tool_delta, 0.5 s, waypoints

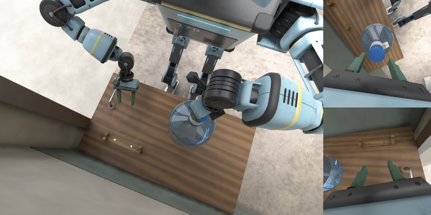R -181 902 252, -10 70 -71, -98 3 17, 58. L 137 602 135, 0 100 -2, 89 0 46, 66. Base. Camera 1053, 0 97 24, 100 0 0

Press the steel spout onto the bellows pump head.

R455599525486479510500 L492503503502508454522 B500500500
